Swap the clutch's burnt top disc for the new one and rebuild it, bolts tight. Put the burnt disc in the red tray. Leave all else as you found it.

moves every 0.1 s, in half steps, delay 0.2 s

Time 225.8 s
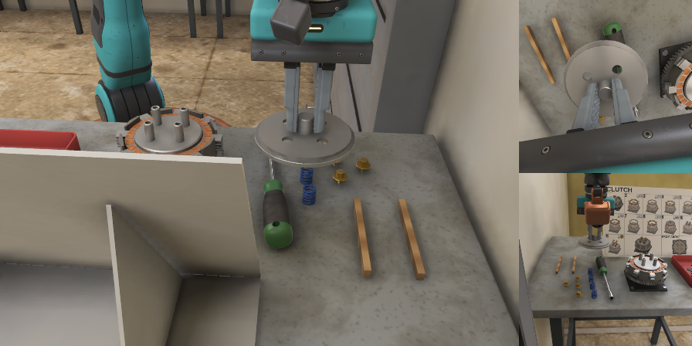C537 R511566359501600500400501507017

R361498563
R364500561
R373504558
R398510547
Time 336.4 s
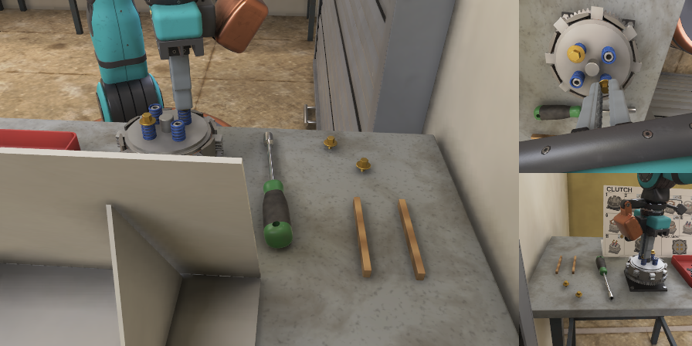C537 R477571381500600500483500599010

R498498501500650500500
R498498501500652500500
R498498501500652500500
R498498501500650500500
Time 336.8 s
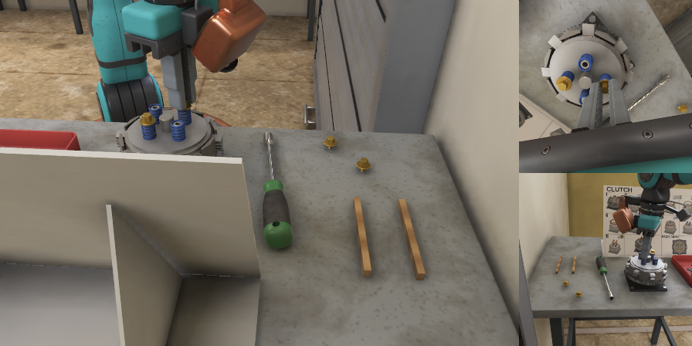C537 R477571381500600500552500585010

R498498501500650500500
R498498501500650500500
R498498501500650500500
R498498501500650500500
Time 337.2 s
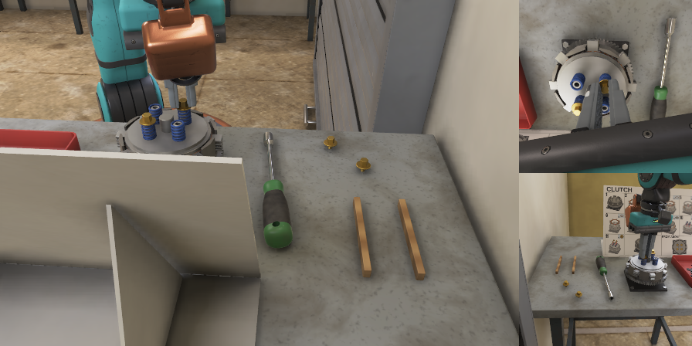C537 R477571381500600500600499510010

R498498501500650500500
R498498501500650500500
R498498501501652502500
R498498501501652502500
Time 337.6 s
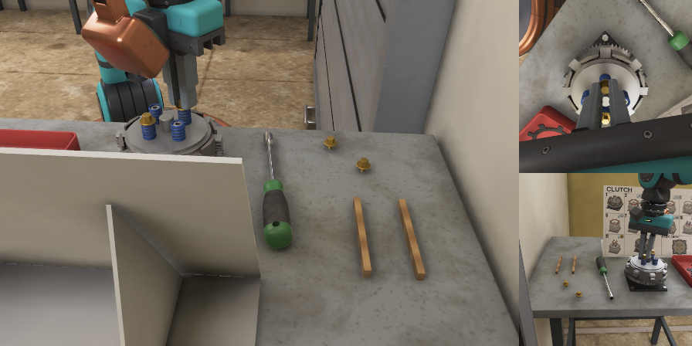C537 R477571381501600500575499434010

R498498501501650502500
R498498501500650500500
R498498501500650500500
R498498501500646500500
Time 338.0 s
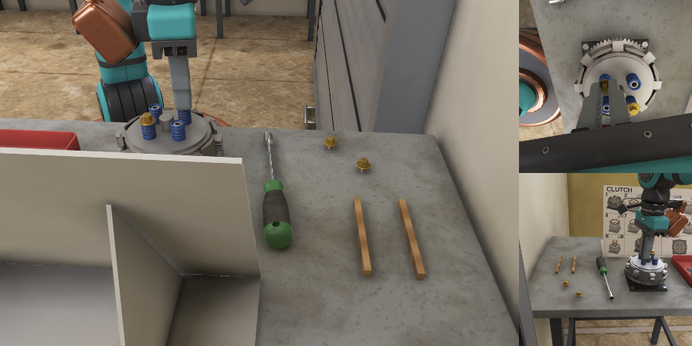C537 R477571381500600500513500401010

R498498501500616500500
R498498501500582500500
R498498501500546500500
hold
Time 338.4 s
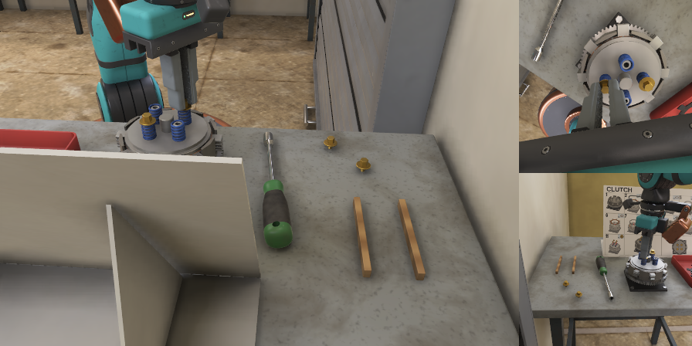C537 R477571381500600500432500427010

hold
hold
hold
hold
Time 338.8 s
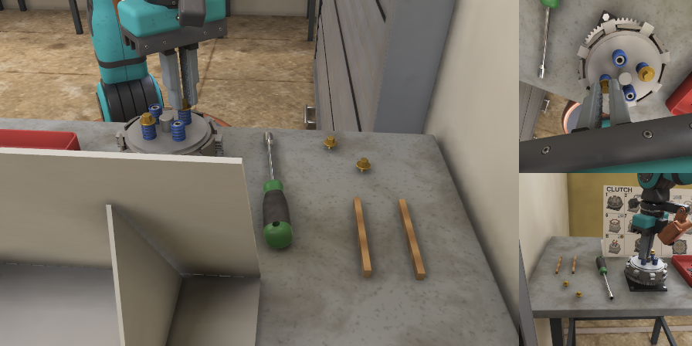C537 R477571381500600500419500442010

R498498501500500500510
R498498501500500500507
hold
hold
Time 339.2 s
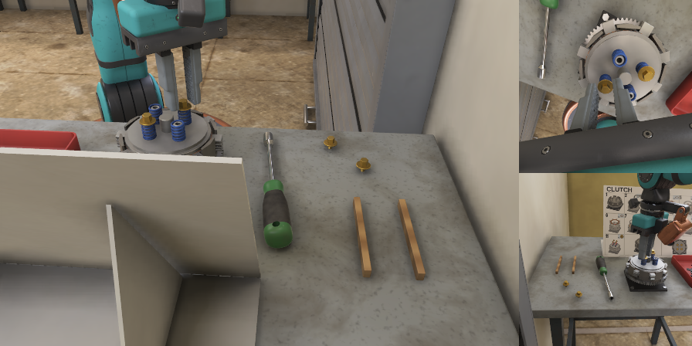C537 R477571381500600500419500442020

R500496503500488500500
R500496503500466500500
R500498503500432500500
R498498501500398500500
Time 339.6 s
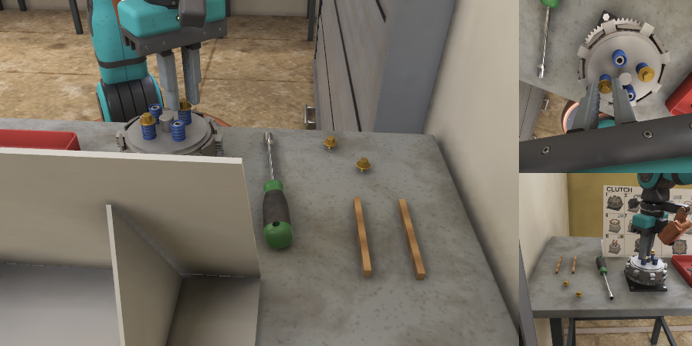C537 R477571381500600500420500440017

R498498501500372500500
R498498501500358500500
R498498501500352500500
R498498501500350500500
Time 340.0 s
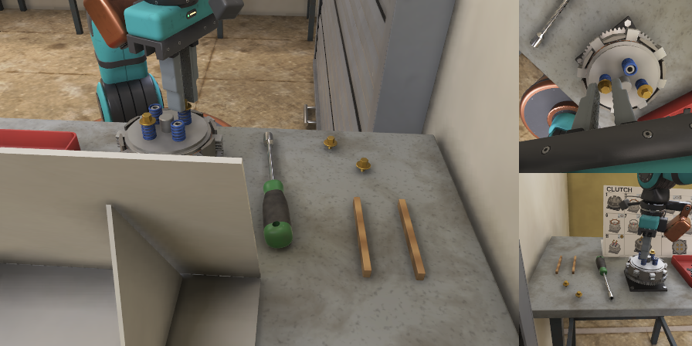C537 R477571381500600500463500407017

R498498501500350500500
R500498503499350498500
R500496503499350498500
R498496504499350498500
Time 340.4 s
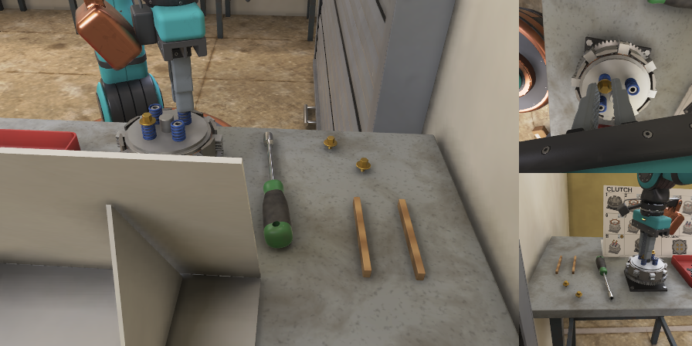C537 R477571381500600500533500406017

R497498503500348500500
R498498501500348500500
R498498501500350500500
R498498501499350498500
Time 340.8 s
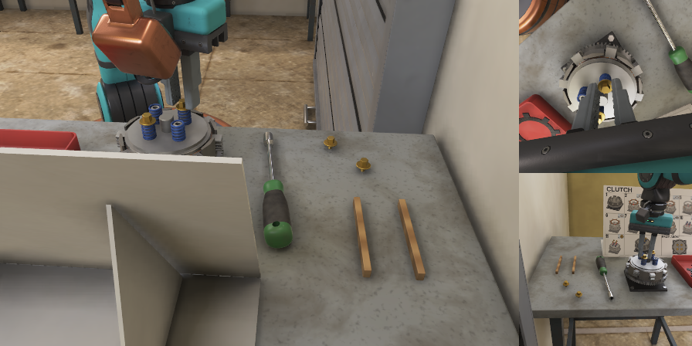C537 R477571381500600500595500469017

R498498501499350498500
R498498501499350498500
R498498501500350500500
R498498501500348500500
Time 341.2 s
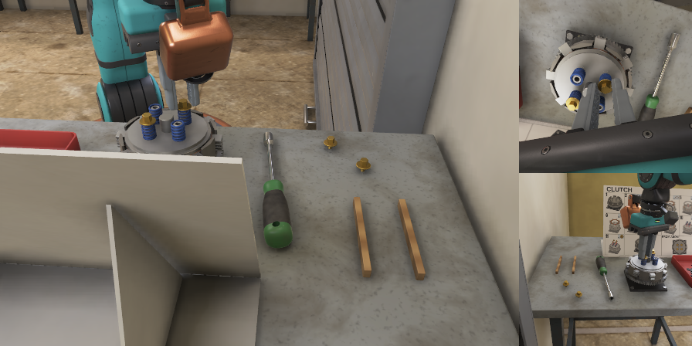C537 R477571381500600500587500549017

R500498503500348500500
R500496503500348500500
R498496501500350500500
R498498501500350500500
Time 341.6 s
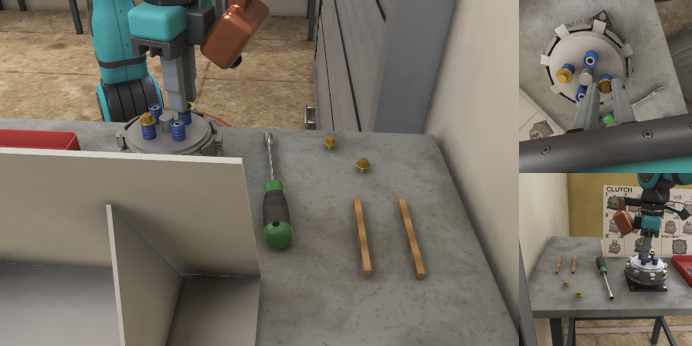C537 R477571381500600500523500597017

R498498501500350500500
R498498501500350500500
R498498501500350500500
R498498501500350500500
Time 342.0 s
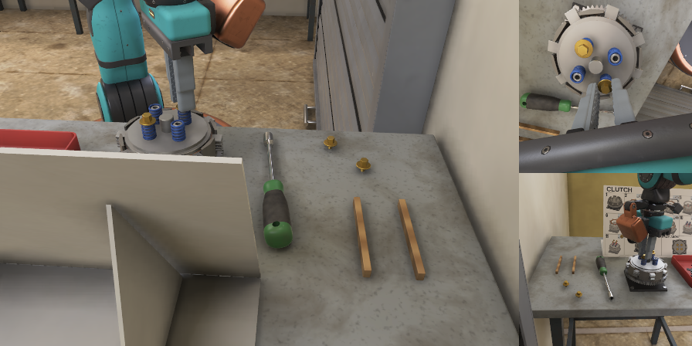C537 R477571381500600500445500583017

R498498501500366500500
R500498503500400500500
R500498503500436500500
hold
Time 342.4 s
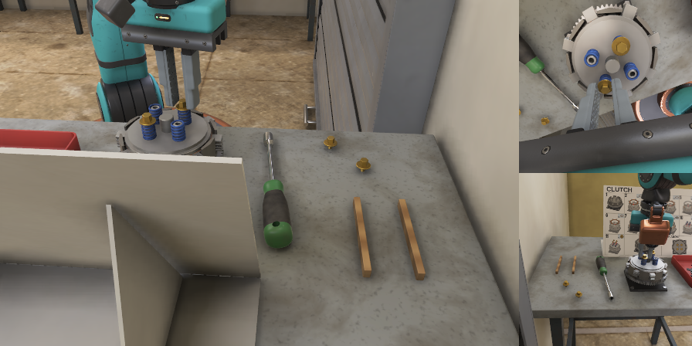C537 R477571381500600500402500521017

hold
hold
R498496501500498500483
hold
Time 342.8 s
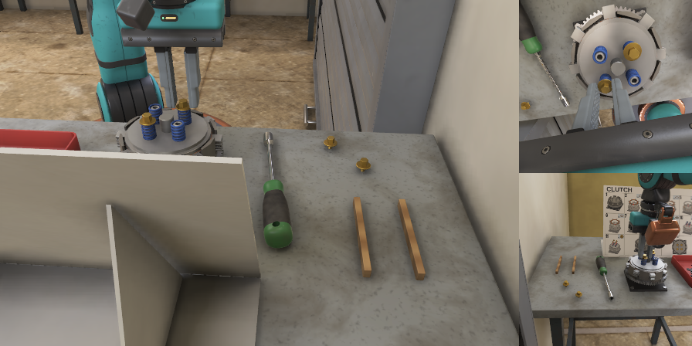C537 R477571381500600500400500501017

hold
hold
R498498501500514500500
R498498501500536500500
R498498501500568500500
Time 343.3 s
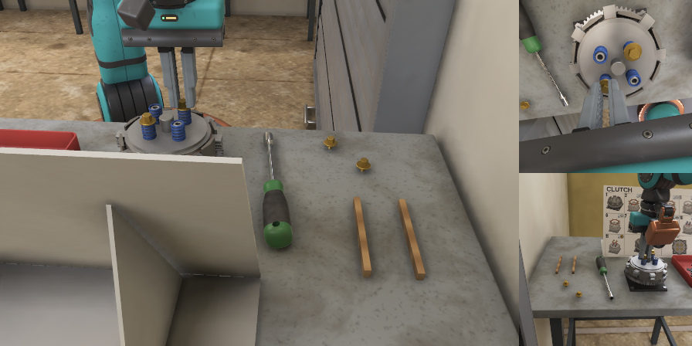C537 R477571381500600500400500500009

R498498501500602500500
R498498501500628500500
R498498501500642500500
R498498501500648500500
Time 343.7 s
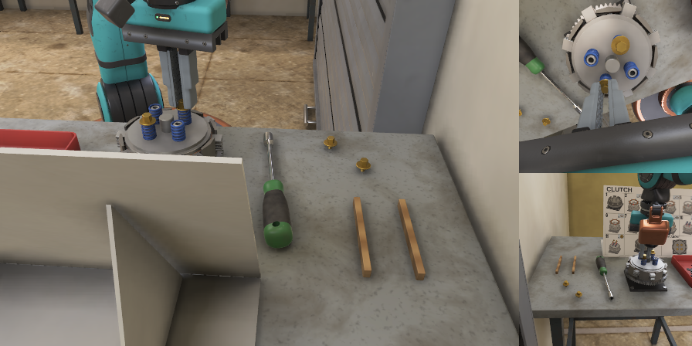C537 R477571381500600500408500538009

R498498501500650500500
R498498501500652500500
R498498501500652500500
R498498501500652500500
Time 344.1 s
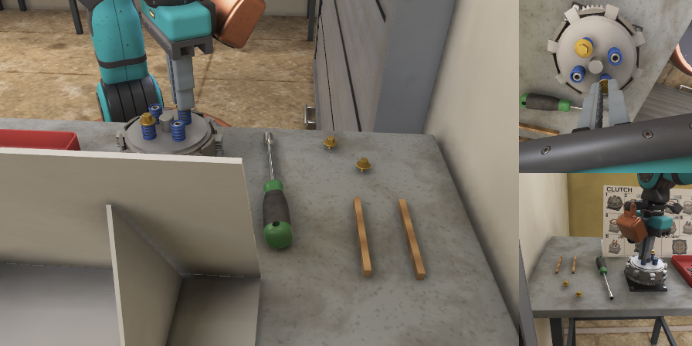C537 R477571381500600500463500593009

R498498501500652500500
R498498501500652500500
R498498501500650500500
R498498501500650500500
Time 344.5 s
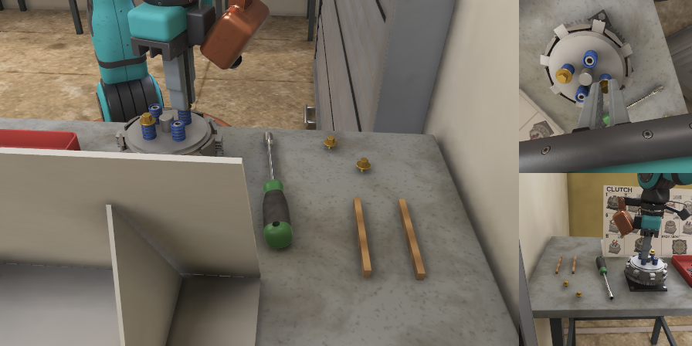C537 R477572381500600500543500590009

R498498501500652500500
R498498501500652500500
R498498501500652500500
R498498501500652500500
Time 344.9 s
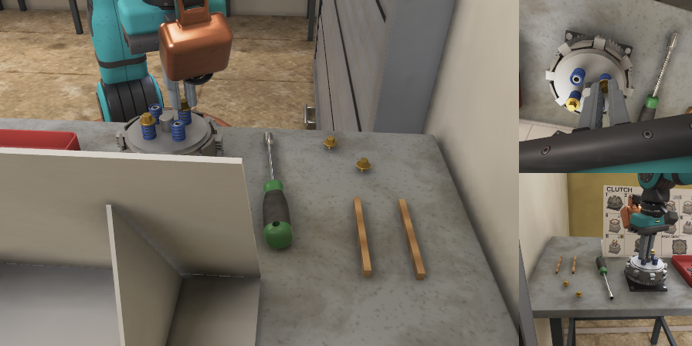C537 R477572381501600500596499529009

R498498501500652500500
R498498501500652500500
R498498501501652502500
R498498501501640502500
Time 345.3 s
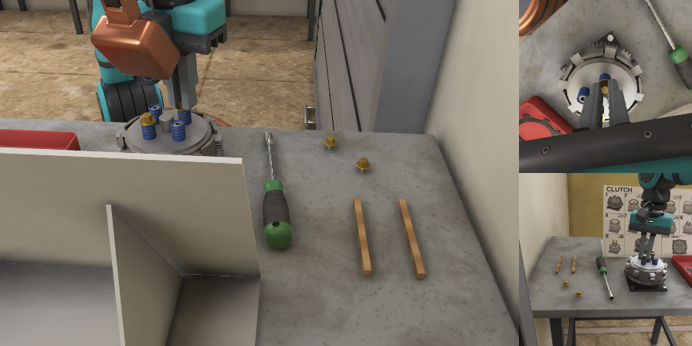C537 R477572381501600500586499449009

R498498501501622502500
R500498503500604500500
R500498503500592500500
R498498501500588500500
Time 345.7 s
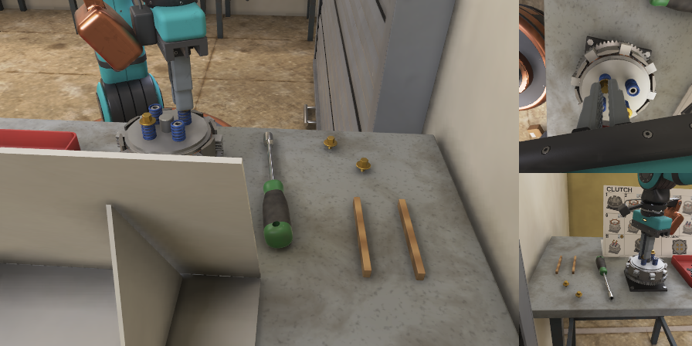C537 R477572381500600500530500405009

R498498501500586500500
R498498501500572500500
R498498501500548500500
hold
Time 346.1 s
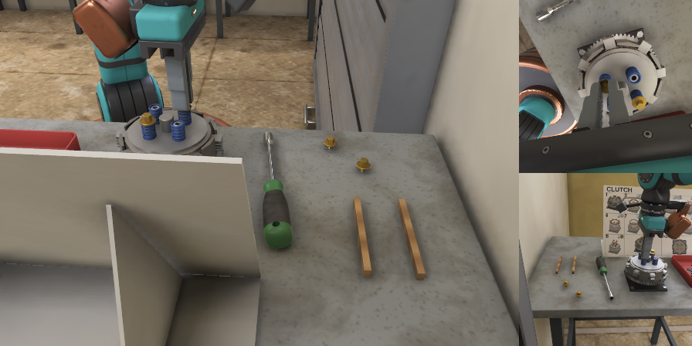C537 R477572381500600500483500402009

hold
hold
hold
hold
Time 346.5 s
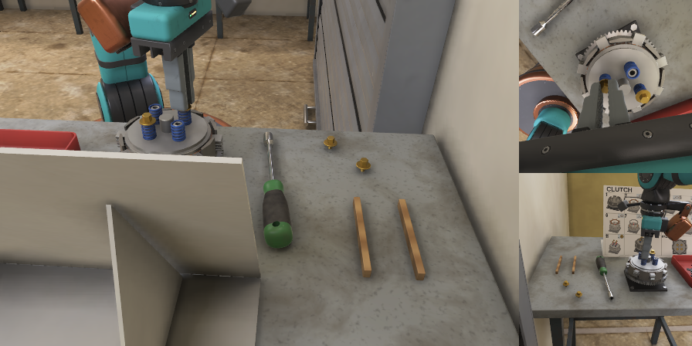C537 R477572381500600500468500405009

R498498501500508500500
R498498501500518500500
R498498501500530500500
R500498500500538500500
R500498500500532500500
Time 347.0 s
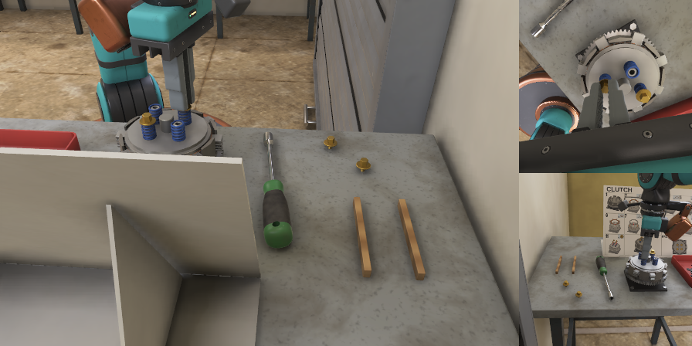C537 R477572381500600500465500406009

hold
hold
hold
hold
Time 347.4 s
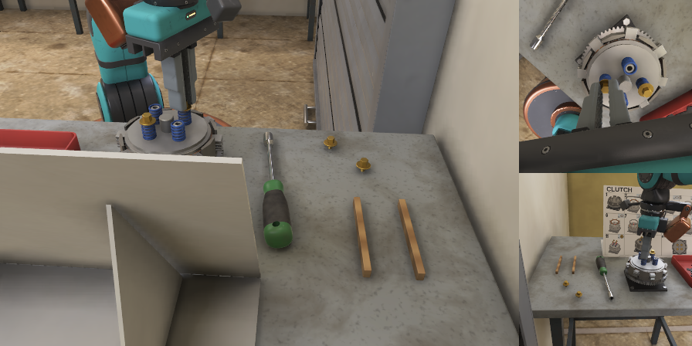C537 R477572381500600500450500413010

hold
R498498501499502498515
hold
hold
hold
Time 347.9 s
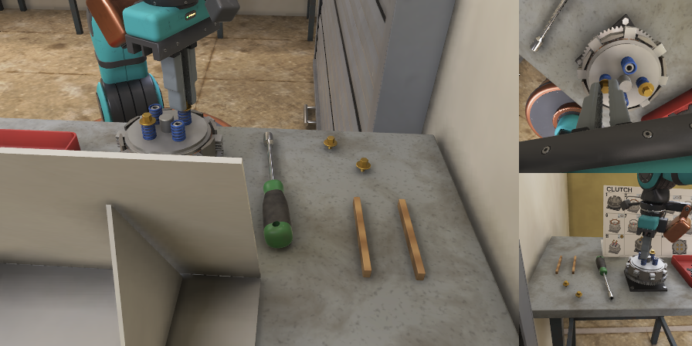C537 R477572381500600500449500414010

R504488505500488500500
R512474505500466500500
R536466511500436500500
R565468520500408500500
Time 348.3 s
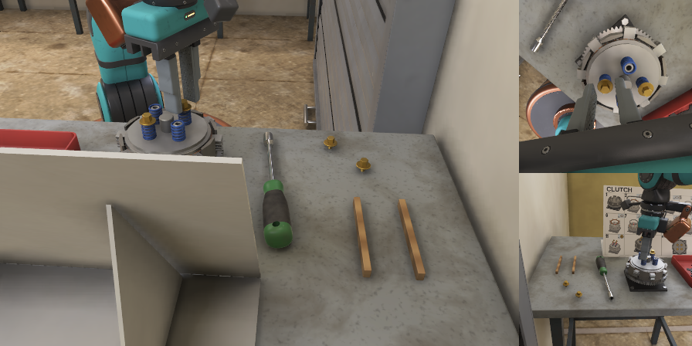C537 R477571381500600500449500414025

R593478527500386500500
R610488531500376500500
R618494535500370500500
R621496535499368498500
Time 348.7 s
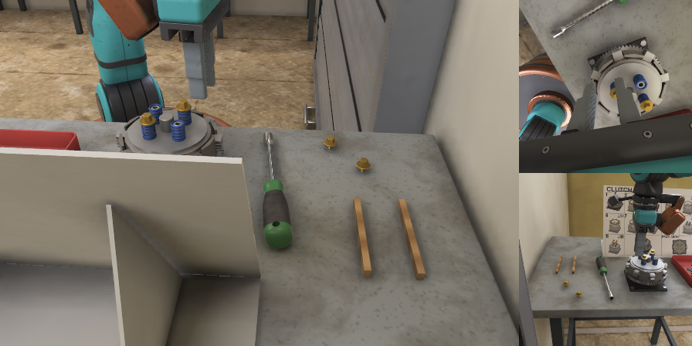C537 R485567383500600500489500401025

R621498535499368498500
R621500535499368498500
R615514534502366499500
R608534532502366499500
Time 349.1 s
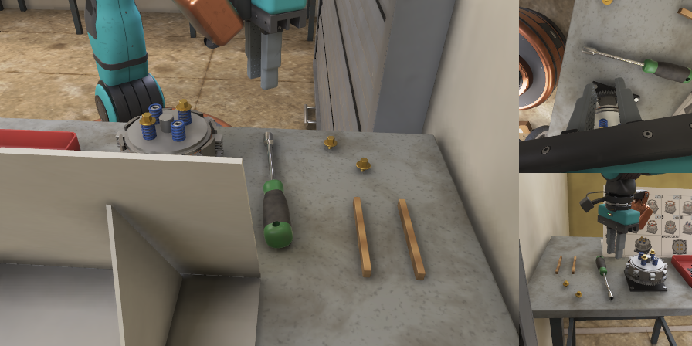C537 R504567388500600500557500418025

R590560527502368499500
R565584520500372497500
R540590513500386497500
R519578507500408497500
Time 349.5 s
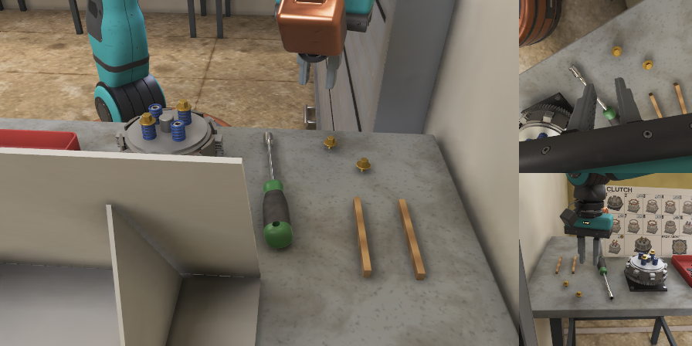C537 R520570392499600500595501468025

R507556505499436498500
R501532504499462498500
hold
hold
